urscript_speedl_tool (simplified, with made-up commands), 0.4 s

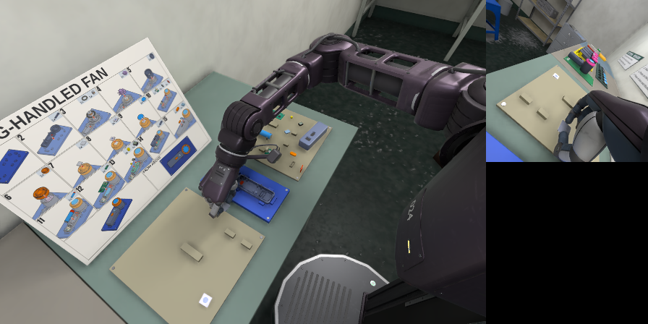R -53 510 265, -2 100 -3, -55 -4 -83, 7, tips 14 25 91, 15 52 92, 5 36 54, -8 34 50, -18 33 45. Base. Camera 561, -2 79 61, 100 2 0

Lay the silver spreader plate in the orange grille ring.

speedl(in_tool([-0.114, -0.169, -0.087, -0.01, 0.00, -0.03]), a=5)
rq_move(255)
set_thumb([0.000, 0.000, 0.000])
set_index([0.000, 0.000, 0.000])
set_middle([0.000, 0.000, 0.000])
set_ring([0.000, 0.000, 0.000])
set_little([0.000, 0.000, 0.000])
set_base([0.000, 0.000, 0.000])
